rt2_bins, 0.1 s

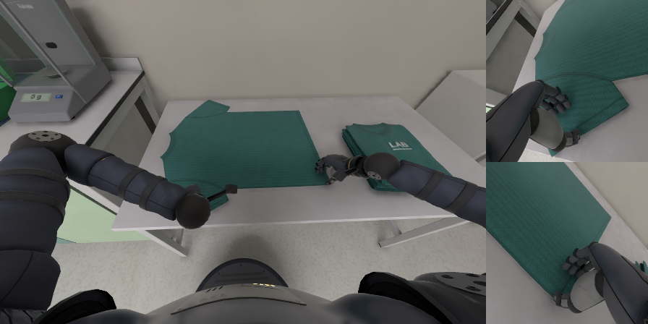R 461 -338 16, 1 0 -100, 97 26 1, 40, tips 15 19 125, 21 75 126, 4 75 125, -12 75 122, -27 77 109. L 364 131 16, 0 0 -100, -89 -46 0, 40, tips 15 -19 125, 21 -75 126, 4 -74 126, -12 -74 122, -27 -76 109. Base. Head -3 52. Camera 124 -4 550, 62 -3 -78, -5 -100 0

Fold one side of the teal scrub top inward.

0 129 128 128 128 128 128 171 128 130 128 128 126 128 128 127 128 128 126 128 128 125 128 129 128 128 128 128 128 171 128 126 128 128 130 128 128 130 128 128 130 128 128 130 128 128 128 128 128 128
